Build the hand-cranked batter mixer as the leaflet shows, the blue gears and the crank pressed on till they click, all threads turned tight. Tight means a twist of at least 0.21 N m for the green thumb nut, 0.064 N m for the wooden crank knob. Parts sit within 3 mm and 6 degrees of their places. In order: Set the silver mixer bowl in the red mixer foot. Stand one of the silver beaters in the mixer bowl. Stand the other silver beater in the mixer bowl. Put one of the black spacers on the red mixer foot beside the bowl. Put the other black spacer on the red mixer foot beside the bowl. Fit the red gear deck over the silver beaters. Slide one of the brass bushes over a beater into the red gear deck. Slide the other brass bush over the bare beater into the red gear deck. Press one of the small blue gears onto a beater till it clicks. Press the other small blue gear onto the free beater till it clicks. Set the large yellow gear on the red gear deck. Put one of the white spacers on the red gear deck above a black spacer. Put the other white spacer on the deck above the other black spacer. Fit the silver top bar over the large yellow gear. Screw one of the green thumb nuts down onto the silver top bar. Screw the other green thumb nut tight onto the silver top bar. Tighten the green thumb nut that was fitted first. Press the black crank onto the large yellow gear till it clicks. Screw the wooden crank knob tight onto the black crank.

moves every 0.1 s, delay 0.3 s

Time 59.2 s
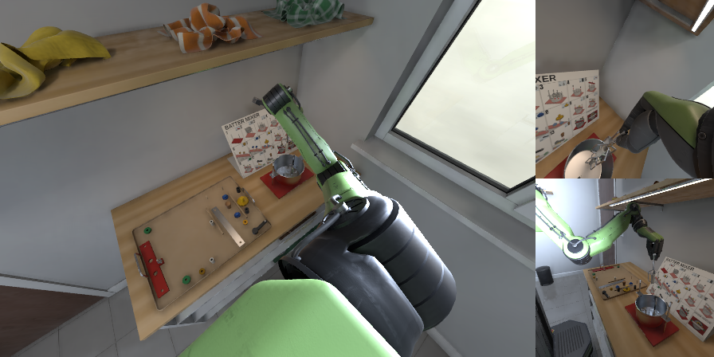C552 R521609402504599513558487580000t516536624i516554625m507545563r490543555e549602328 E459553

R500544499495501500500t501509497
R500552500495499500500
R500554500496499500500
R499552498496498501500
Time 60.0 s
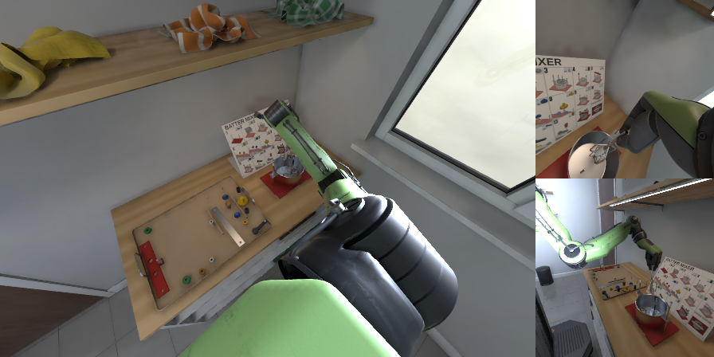C552 R521627402504600508556491583000t515536624i516554626m507545563r490543555e550606324 E459553

R500524498499499501500
R500519498499499501500
R500511498
hold
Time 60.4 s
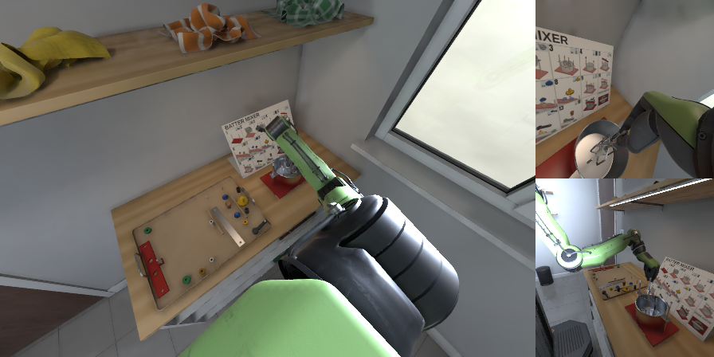C552 R521641401503600505555495584000t515536624i516554626m507545563r490543555e550610320 E459553

hold
hold
R500507500
R500514500499501501500
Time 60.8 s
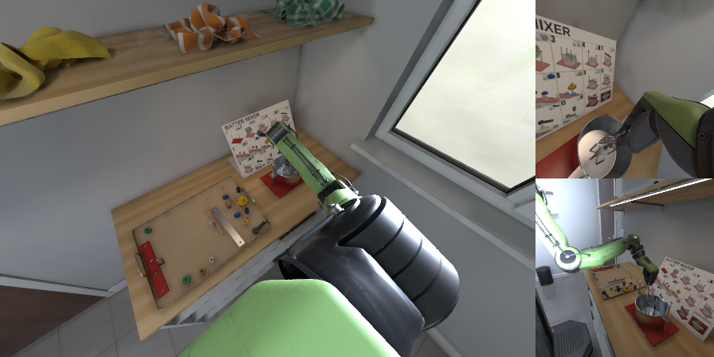C552 R521645401502600504554495584000t515536624i516554626m507545563r490543555e550612318 E459553

R500517499499500501500
R500512500500499501500
R500507500500498500500
hold
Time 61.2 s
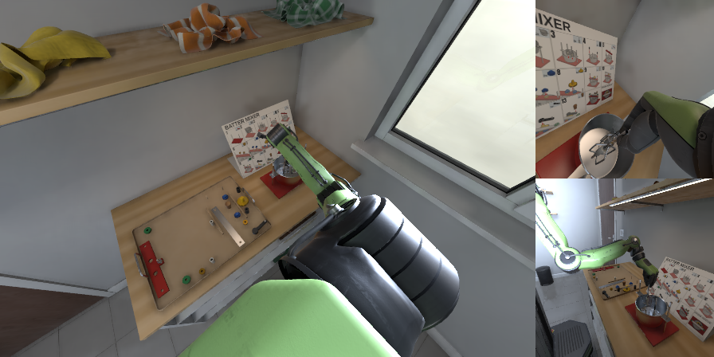C552 R521649401501600503555497584000t515536624i516554626m507545563r490543555e550612318 E459553

hold
hold
R501498499500501500500
R501494498501501500500
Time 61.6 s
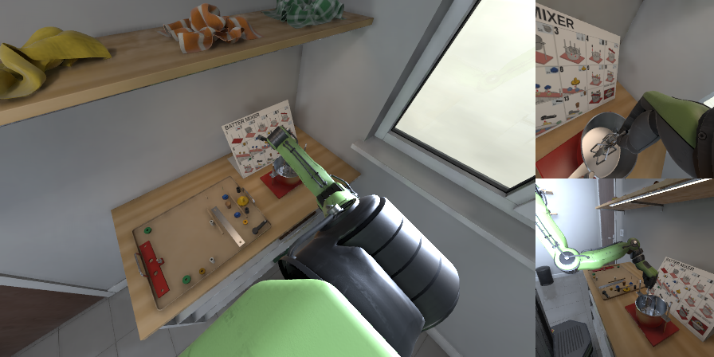C552 R521651401501600503553497585000t515536624i516554626m507545563r490543555e550613317 E459553

R501492498
R500492499
R499494499
R499497499500500500500
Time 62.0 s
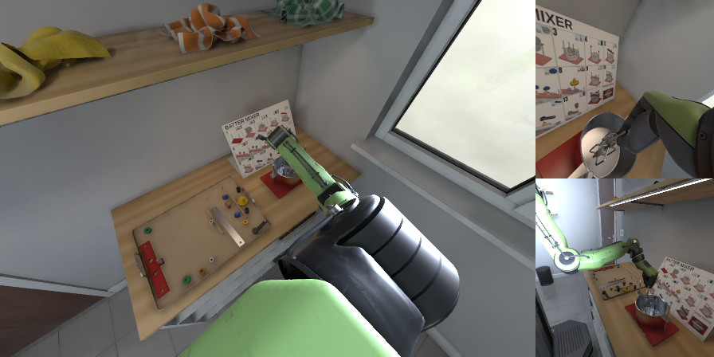C552 R521650400501600504554496584000t515536624i516554626m507545563r490543555e551613317 E459553

hold
hold
R501501501500499500500
R502502502500498499500
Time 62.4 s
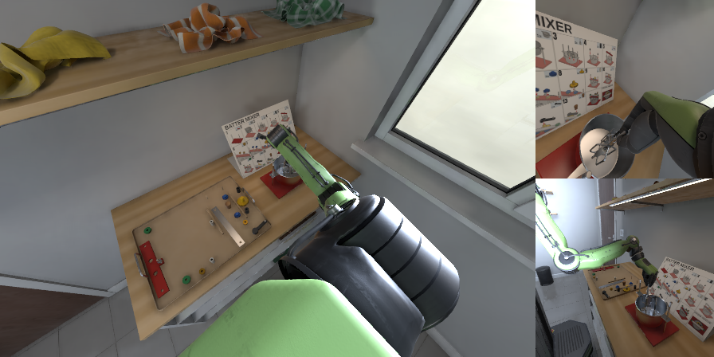C552 R521648400501600505554495584000t515536624i516554626m507545563r490543555e551612317 E459553

hold
hold
R500500500
hold
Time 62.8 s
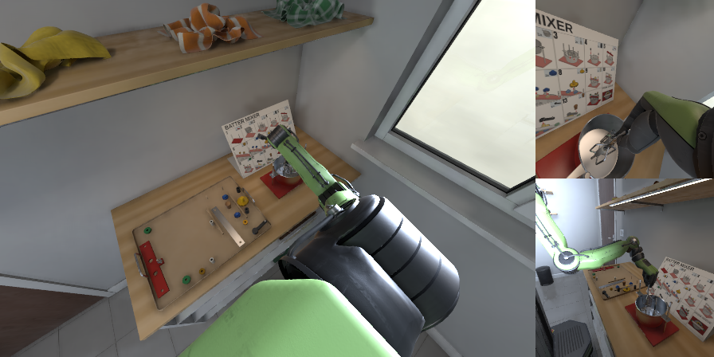C552 R522648401502600505552495585000t515536624i516554626m507545563r490543555e551612317 E459553

R500500500
R500504501
R500508501500499501500
R499509500
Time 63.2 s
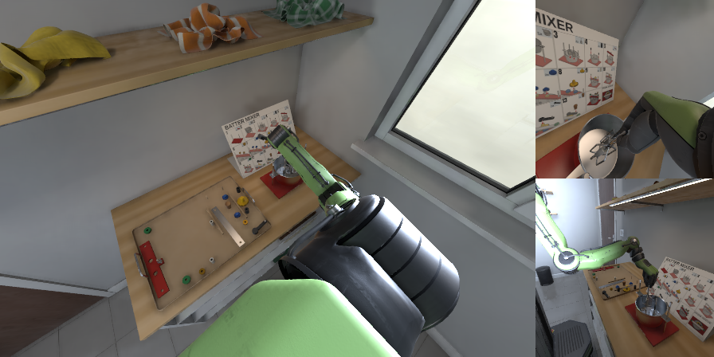C552 R522648401502600505552495585000t515536624i516554626m507545563r490543555e551612317 E459553

R499506499500499500500
R500503500500499500500
R500501500
hold
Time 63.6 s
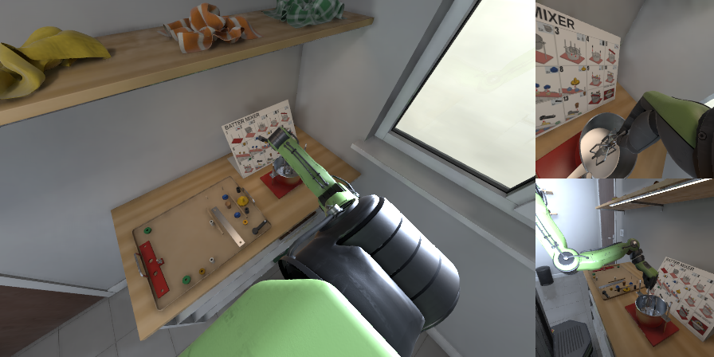C552 R522651401501600505552495586000t515536624i516554626m507545563r490543555e551613316 E459553

hold
R500507500500498500500
R500515500500496500500
R500518499500496500500
R499516499500496500500
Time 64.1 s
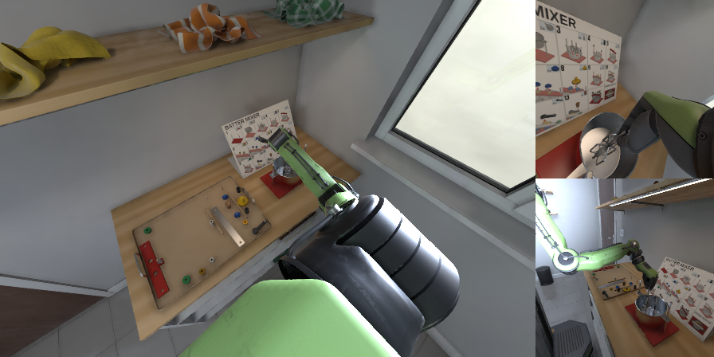C552 R522652401501600505551495586000t515536624i516554626m507545563r490543555e551613316 E459553

R499513499500497500500
R499509500500497500500
R500505500
hold
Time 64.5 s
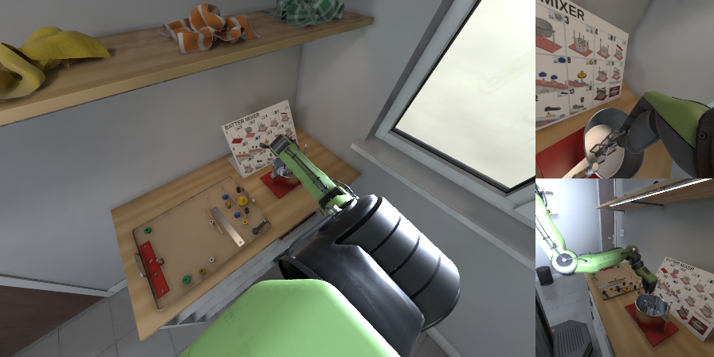C552 R522659401501600504546496589000t515536624i516554626m507545563r490543555e551615314 E459553

hold
Rt501507498i501493498
Rt500502499i500498499
Rt500499500i500501500
Rt500498500i500502500
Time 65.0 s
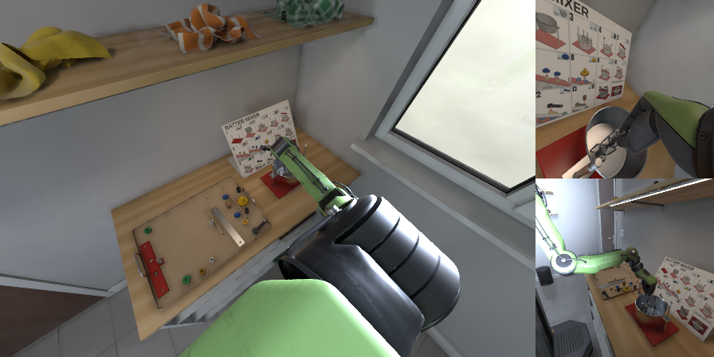C552 R522661401501600504544496590000t515536624i516554626m507545563r490543555e551615314 E459553

Rt500497500i499503500
Rt500496500i499504500
Rt500492500i499510500m500499505r500498504
Rt500495500m500499504r500497506
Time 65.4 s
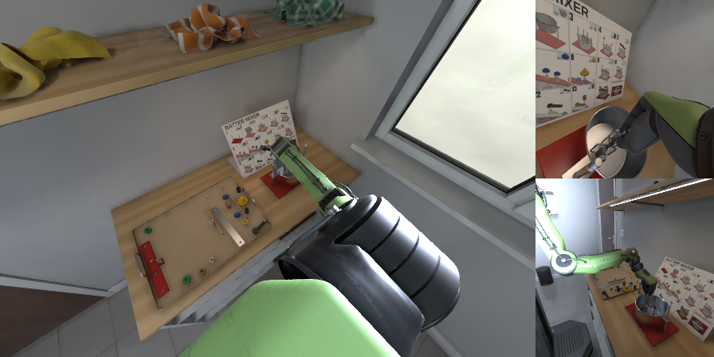C552 R522661401501600504544496590001t515534624i516556626m507545563r490543555e551615314 E459553

R499499500m500499507r500497507
Rm500500504r500499506
R499495500500501500500m500501504r500500505
R500486500500504500500m500500502
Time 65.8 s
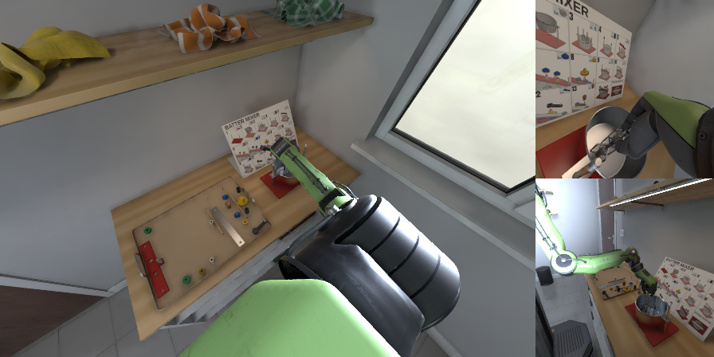C552 R522661401501600504544496590012t515528624i515565626m507544567r490541560e551615314 E459553

R499479500m500500502
R497480500501501499500m499500502
R497486500501498499500
R498493500500498499500m500500502
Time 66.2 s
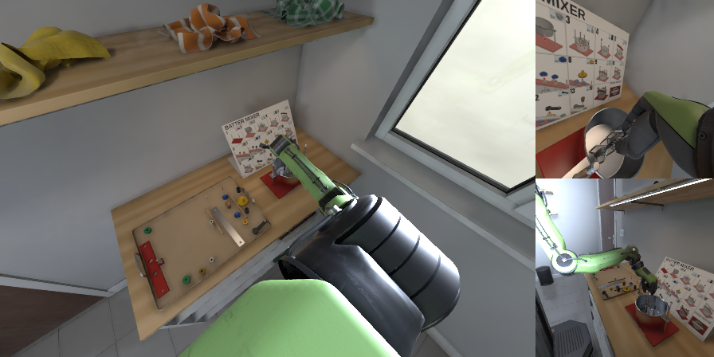C552 R522657401501600504547496588013t515528624i515567626m507544571r490540566e551615314 E459553

hold
hold
hold
Rt500499501i500501500m500500501
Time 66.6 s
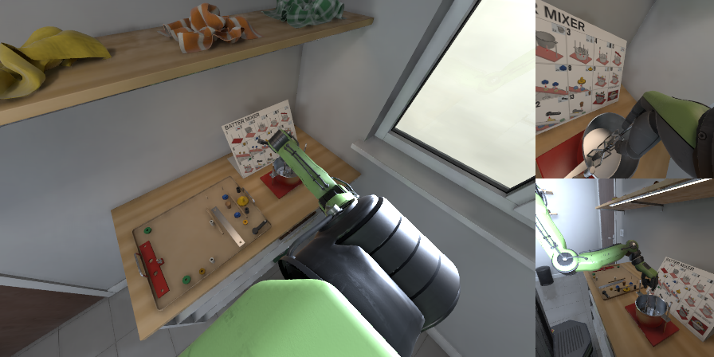C552 R520652401502600505545494589013t515528624i515567626m506544573r490540566e552614316 E459553

Rt500492502i500510502m499500510
Rt500478502i503523502m498507530
Rt500468500i506531500m497540547
Rt501469497i506527497m498554539
Ri506517497m501551520
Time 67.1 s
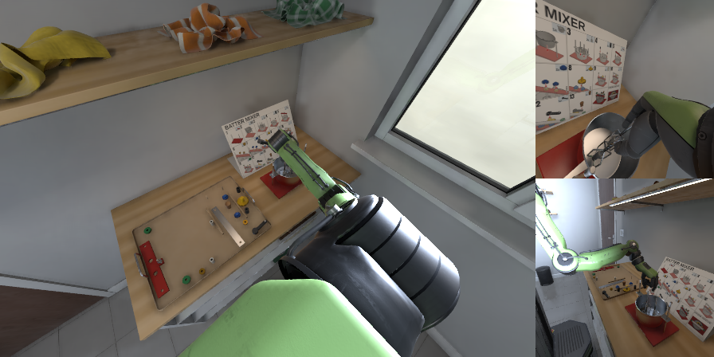C552 R520652401503600505545494589020t515523626i515573627m506543580r490540566e551614316 E459553

Rm503529503
Rm502513500
hold
hold
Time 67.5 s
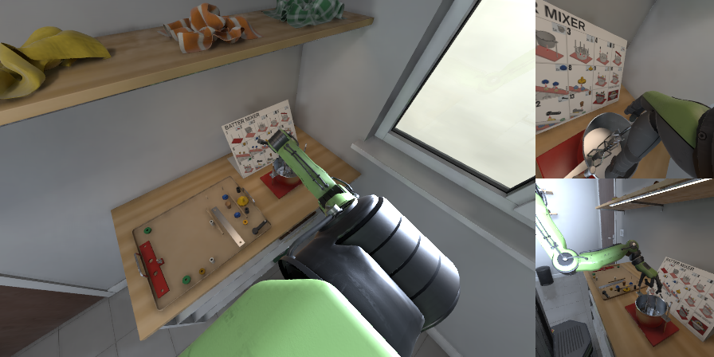C552 R520653401503600505545494589096t515490624i522604625m504598626r490540566e551614316 E459553

R492490499501495499500t500506501i500497500m500498499
R482480497501490498500t500515501i500489500m500489499
R471477494501485498500t499515501i500489500m500489500
R463480491501482498500t499512500i500492499m500487500
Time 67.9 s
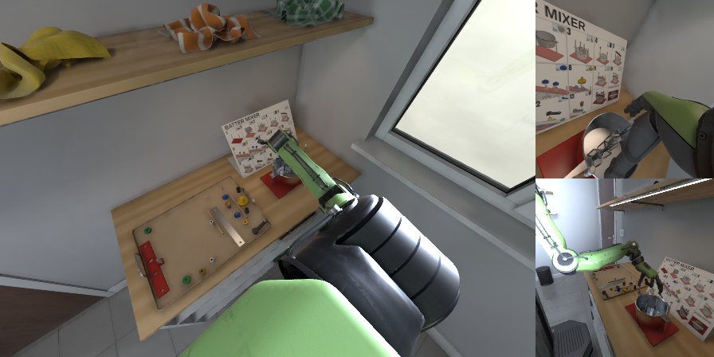C552 R520652401503600505545494589096t515488623i524604625m506606626r490540566e551614316 E459553

R458486489501481499500t500512500i500491499m501487500
R455492488501480500500t500514500i500488500m501488500
R453499486501480501500t500513500i500488500m500488500
R451503485501480502500t500510500i500488500m500488500
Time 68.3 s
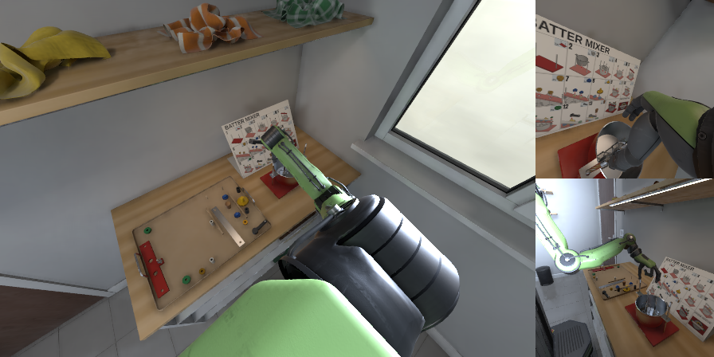C552 R508644398504600508524492597071t515505624i523592625m506592625r490540566e548615316 E459553

R450510484500481502500t500502500i500495500m500490500
R449516483500481502500t500502500i500495500m500495500
R451524483499482502500t500502500i500498500
R454530484498484501500t501515497i500492499m500494498r500500498
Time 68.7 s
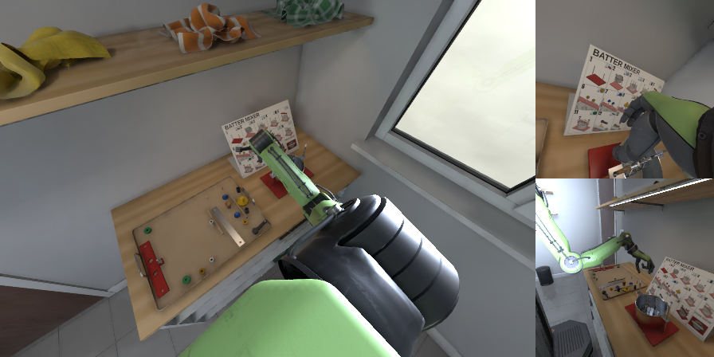C552 R489643393501600510497490599041t515520624i523576625m506576625r490540566e540619312 E459553

R461537485497486500500t500504500i500498500m500498500r500500501
R467542486496488499500t500498500m500500501r500500501
R477543489496492499500m500503501r500500501
R484541492496494499500
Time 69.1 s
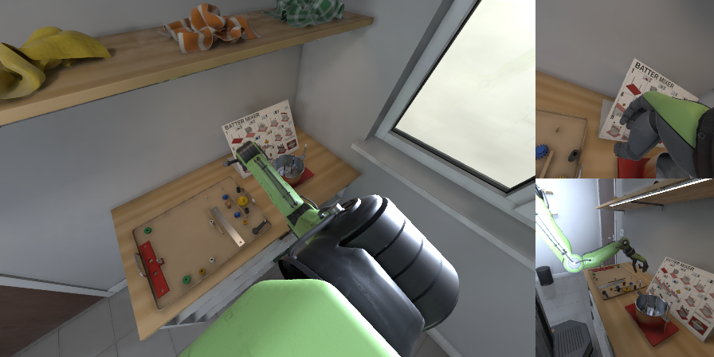C552 R470654386497600507473492596028t515527623i523571625m506570624r490540565e528624306 E459553

R492536494497496498500
R495531495498497499500
R499524497499498499500
R500519498
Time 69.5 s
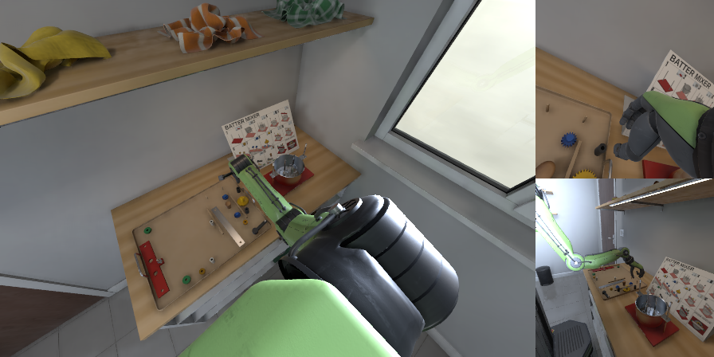C552 R462671382499600501462498593035t515522624i523572625m506572625r490540566e520625302 E459553

R500511500
hold
hold
hold
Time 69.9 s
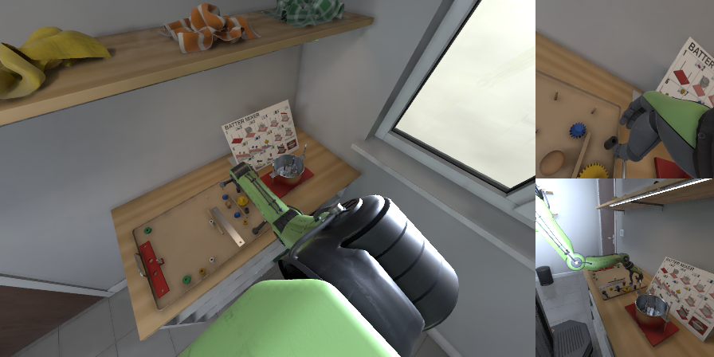C552 R461680381500600500460500592035t515522624i523572625m506573625r490540566e517625301 E459553

R500508499500499500500
R500517499
R500521499500499500500
R500518500
R500514500
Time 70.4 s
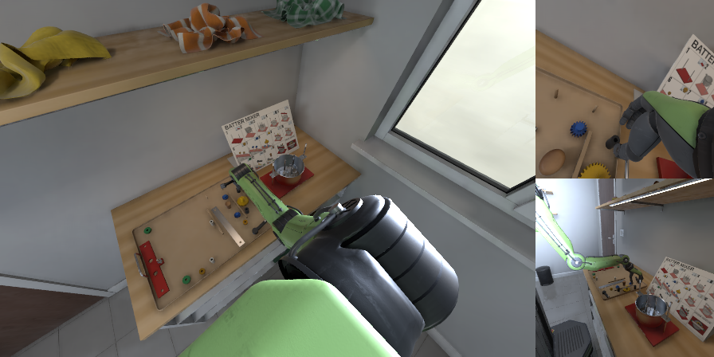C552 R461683381500600500459500591035t515522624i523572625m506573625r490540566e517625301 E459553

R500509500501499500500
R500505500
R500502499500500500500
hold
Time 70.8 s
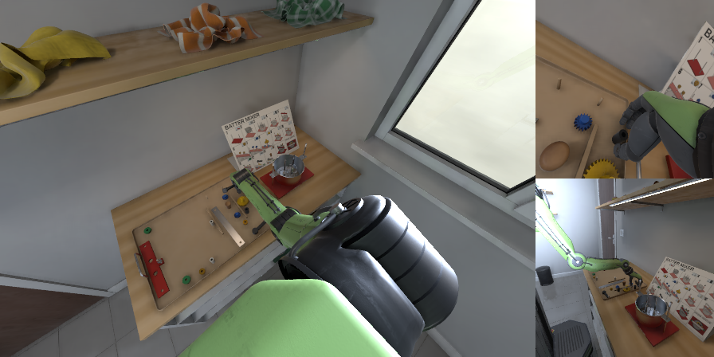C552 R461690381500600500458500591035t515522624i523572625m506573625r490540566e516625302 E459553

Rt500504500i500496500m500496500
Rt500505500m500495500
Ri500495500m500495500
Rt500504500i500495500m500495500
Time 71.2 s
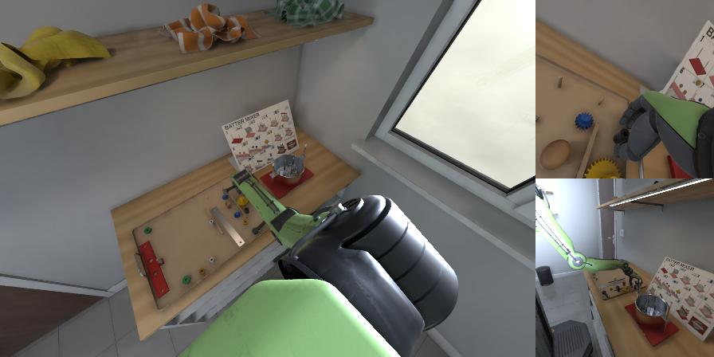C552 R461690380500600500458500591035t515522624i523572625m506573625r490540566e515625302 E459553

Rt500503500i500495500m500495500
Rt500503500i500495500m500495500
Rt500504500i500495500m500495500
Rt500504500i500495500m500495500
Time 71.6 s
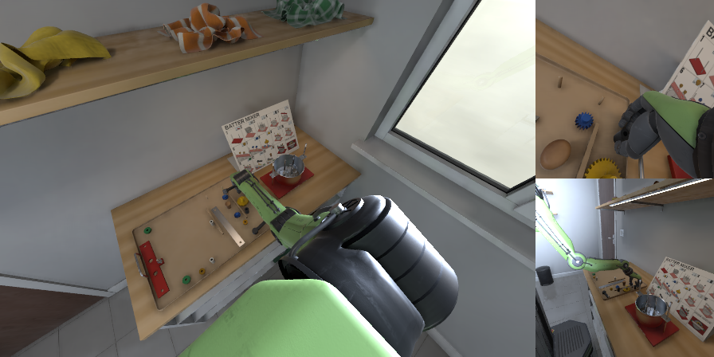C552 R461690380500600500458500591023t515527624i523565625m506566625r490540566e515625302 E459553

Rt500504500i500495500m500495500
Rt500499500i500495500m500500499
Ri500495500
Rt500505499i500499499m500497499
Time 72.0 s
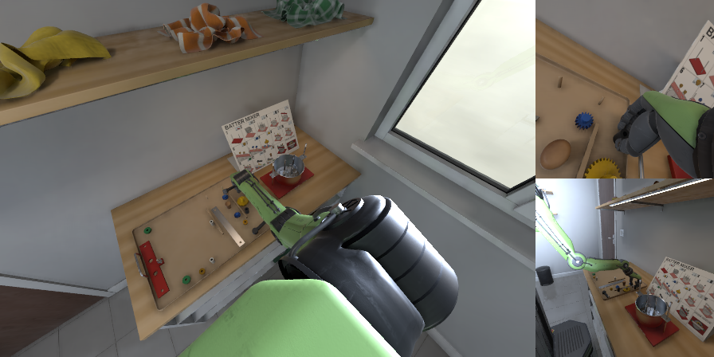C552 R461690380500600500458500591014t515530624i523559625m506561626r490540566e515625302 E459553

Rt501513497i499497498m500493499r500500498
Rr500500497
Rt501513496i499495498m499494497r500500497
Rm499493497r500500497
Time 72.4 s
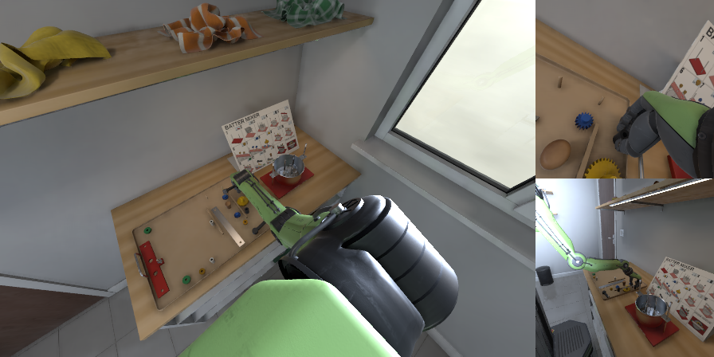C552 R461690380500600500458500591013t515530624i524557626m507560625r490540566e515625302 E459553

Rr500500497
R500500500r500500497
Rm500493497r500500497
R500498501
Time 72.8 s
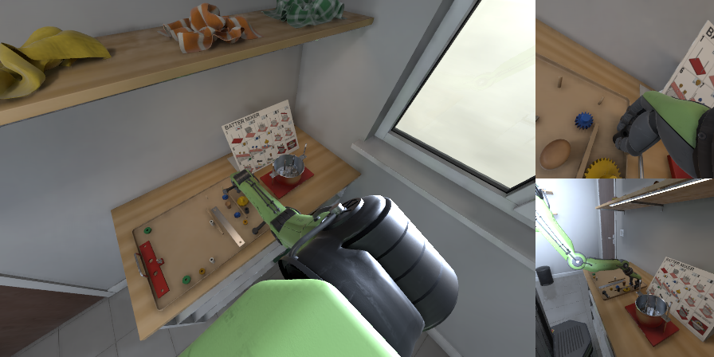C552 R461690380500600500458500591011t516532624i524557625m506559625r490540562e515625302 E459553

R502488503500501500500r500501497
R504475506500503500500
R511465512500507500500
R518461517499510500500t500512497r500501499
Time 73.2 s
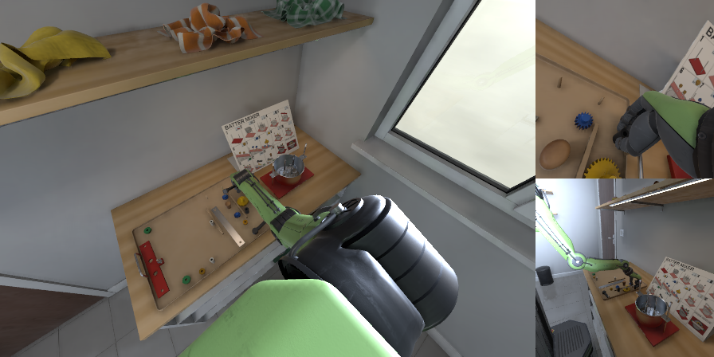C552 R461690381500600500458500591011t516532624i524557625m506559625r490540559e515625302 E459553

R526461522499512499500
R531464523499514498500
R536467524499515498500
R538469524500516498500
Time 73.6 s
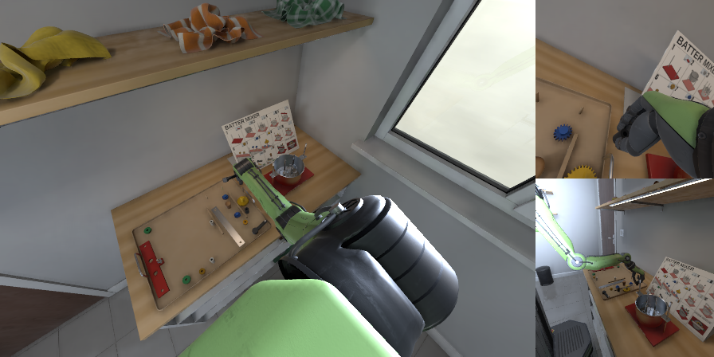C552 R467676386500600500468500595011t516532624i524557625m506559625r490542556e519624304 E459553

R539470524500517498500
R540471523499517498500t500513496m499492496r500501499
R541474522499518498500i499494498
R541475522499518498500t500514496
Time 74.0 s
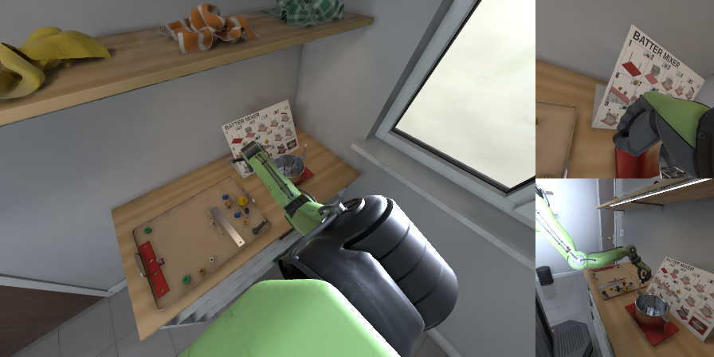C552 R481663396502600499489502599011t516532624i524557625m506559625r490542556e526621311 E459553

R541477521500518498500m500492496
R542478520500518499500
R542479518500519499500t501515495
R542479517500519499500m500491496
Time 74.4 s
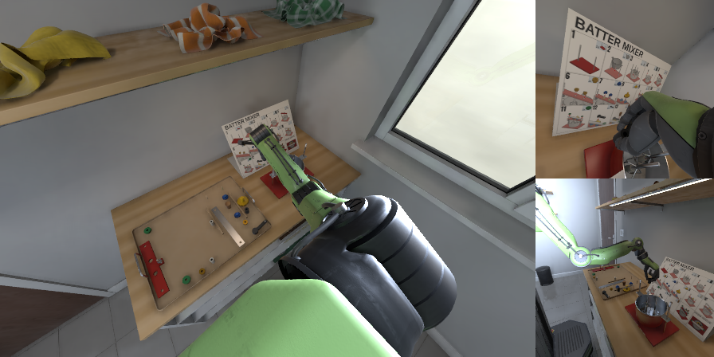C552 R497652405504600496515503599010t515532624i524556625m505559625r490543555e532614319 E459553

R541480516500518499500
R541481515501518500500t500515495i498494498
R542482514501518500500t500516495
R542483513502518500500i498493498
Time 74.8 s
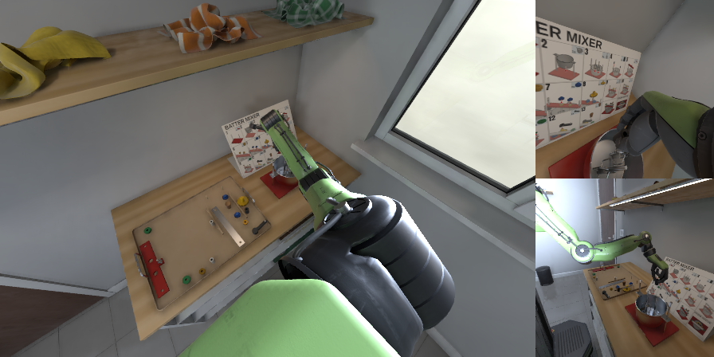C552 R514644412504600495540503592010t516532624i524556625m506559625r490543555e537607326 E459553

R541485511502518501500m500490496
R539487509503517501500
R535491507503516501500
R531494504502514501500
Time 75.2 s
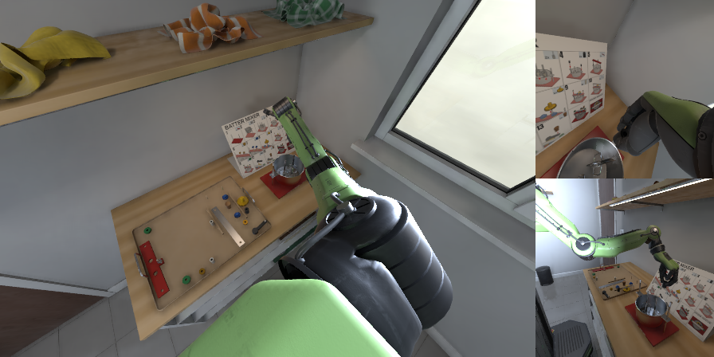C552 R530637418503600496562501578010t515532624i523557625m506559625r490543555e541600331 E459553

R525499502502511501500
R518503500501509500500
R510508499501505500500
R504511499
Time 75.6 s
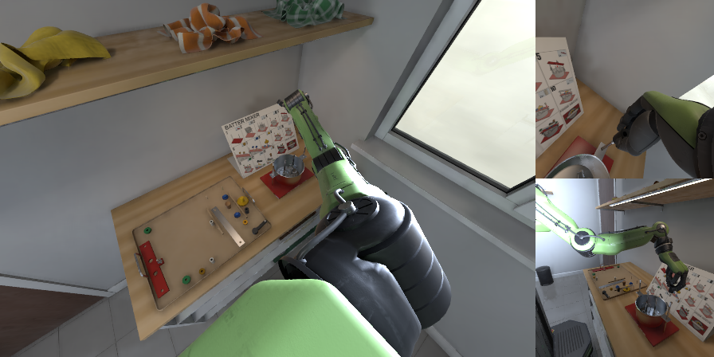C552 R544633421500600499578500563010t515532624i523557625m507559625r490543555e545595334 E459553

R500509499
hold
hold
hold
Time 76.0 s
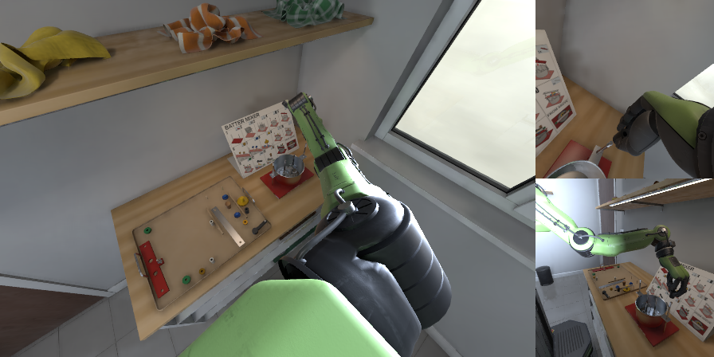C552 R548637421500600500581500558010t515532624i523557625m507559625r490543555e546594334 E459553

R500504500500497499500
R500509500501495498500
R499513500501495499500
R499513500501496499500
R499511500
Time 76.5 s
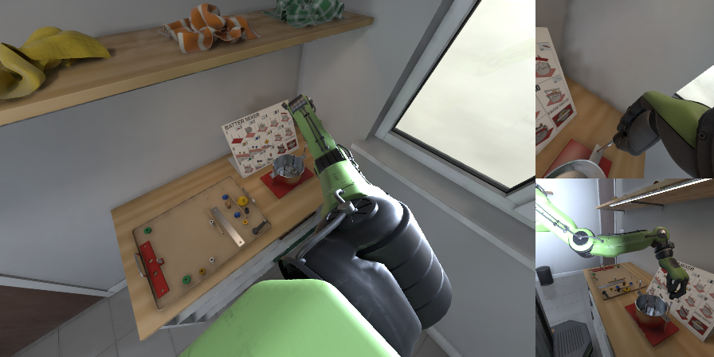C552 R548638421501600501580499560010t515532624i523557625m507559625r490543555e547595334 E459553

R500508500500498500500
R500505500t501516495m499489495
hold
hold
